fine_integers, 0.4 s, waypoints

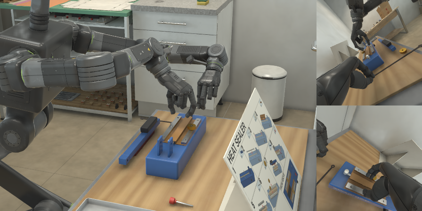R 550 -67 124, 0 0 -100, 97 -25 0, 37, tips 14 21 125, 25 73 125, 6 74 125, -9 40 62, -21 39 56. L 603 120 70, -6 -37 -93, 15 91 -38, 0, tips 13 -42 124, 24 -47 125, 6 -53 125, -10 -42 60, -22 -41 54. Base. Camera 736 -1506 753, -16 91 -39, 98 17 -1
55001,-6675,12362,24825,19177,-16,3724,1360,2110,12451,2474,7283,12525,630,7385,12525,-940,4045,6163,-2144,3910,5606,60298,11966,6956,-2411,-30393,5972,0,1309,-4207,12378,2378,-4744,12471,601,-5269,12483,-1017,-4157,6016,-2171,-4051,5450,0,0,0

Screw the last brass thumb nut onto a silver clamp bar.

49895,-576,11192,18156,25660,-19,3904,1481,1953,12427,2385,7394,12483,626,7381,12521,-1040,4045,6363,-2144,3910,5806,60315,11955,6933,-2410,-30391,5959,0,1431,-4569,12274,2455,-4955,12475,594,-5184,12402,-1031,-4145,5937,-2074,-4057,5402,3,-2,-5
